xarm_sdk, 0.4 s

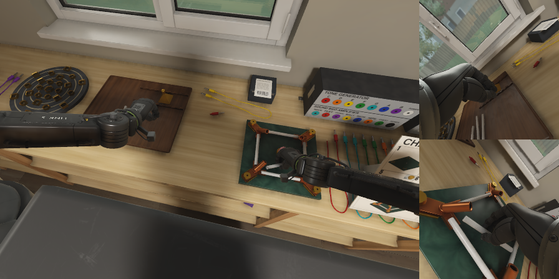R 431 -191 52, 0 0 -100, 94 34 0, 8, tips 12 28 105, 20 48 106, 6 50 105, -8 34 52, -18 33 47. L 453 278 193, 34 0 -94, -94 0 -34, 0, tips 13 -35 105, 20 -42 105, 6 -42 105, -8 -35 51, -18 -34 47. Base. Head 12 60. Camera 118 14 694, 49 10 -87, 21 -98 0
right.set_servo_cartesian([430.8, -190.5, 52.4, -180.0, -0.1, 109.6])
right.set_gripper_position(81)
right.move_thumb(12.2, 28.4, 104.7)
right.move_index(20.3, 47.8, 105.6)
right.move_middle(5.5, 49.6, 105.3)
right.move_ring(-8.2, 33.6, 51.8)
right.move_little(-17.9, 32.9, 46.6)
left.set_servo_cartesian([452.8, 277.8, 193.2, -160.2, 0.0, -89.9])
left.set_gripper_position(0)
left.move_thumb(12.5, -34.9, 104.6)
left.move_index(20.2, -41.5, 105.2)
left.move_middle(5.8, -41.9, 105.3)
left.move_ring(-8.1, -34.8, 50.7)
left.move_little(-18.0, -33.8, 46.5)
base.move(0.0, 0.0, 0.0)
head.move(12.1, 60.0)

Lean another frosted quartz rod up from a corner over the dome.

right.set_servo_cartesian([431.3, -190.7, 55.3, -179.9, -0.1, 109.6])
right.set_gripper_position(0)
right.move_thumb(14.2, 36.5, 101.6)
right.move_index(19.3, 43.3, 104.2)
right.move_middle(5.2, 46.3, 103.9)
right.move_ring(-8.2, 34.5, 48.7)
right.move_little(-18.0, 34.0, 44.4)
left.set_servo_cartesian([452.8, 277.8, 193.2, -160.1, 0.0, -89.9])
left.move_thumb(13.4, -39.3, 103.0)
left.move_index(19.4, -39.7, 104.7)
left.move_middle(5.2, -40.2, 103.7)
left.move_ring(-8.2, -34.8, 50.4)
left.move_little(-17.8, -33.8, 46.5)
base.move(0.1, 0.0, 0.0)
